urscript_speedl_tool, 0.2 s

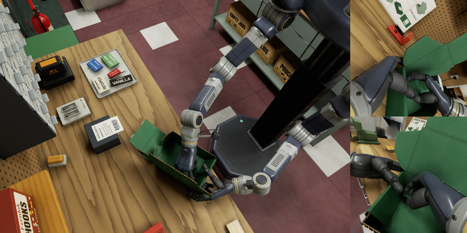R 120 986 262, 27 91 -31, -43 -18 -88, 15, tips 15 31 124, 21 60 125, 4 62 125, -12 62 122, -28 65 109. L 130 946 234, -82 8 57, 52 -31 80, 96, tips 15 12 123, 24 -106 124, 7 -106 125, -10 -40 67, -22 -39 59. Base. Camera 1899, 4 88 47, 100 -5 0

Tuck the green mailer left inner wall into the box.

speedl(in_tool([0.000, 0.000, 0.000, 0.00, 0.00, 0.00]), a=5) # right
rq_move(194) # right
set_thumb([0.000, 0.000, 0.000]) # right
set_index([0.002, 0.017, 0.000]) # right
set_middle([-0.003, 0.005, 0.000]) # right
set_ring([0.000, 0.000, 0.000]) # right
set_little([0.000, 0.000, 0.000]) # right
speedl(in_tool([0.000, 0.000, 0.000, 0.00, 0.00, 0.00]), a=5) # left
rq_move(0) # left
set_thumb([0.000, 0.000, 0.000]) # left
set_index([0.000, 0.000, 0.000]) # left
set_middle([0.000, 0.000, 0.000]) # left
set_ring([-0.001, -0.001, -0.009]) # left
set_little([0.000, 0.000, 0.000]) # left
set_base([0.000, 0.000, 0.00])
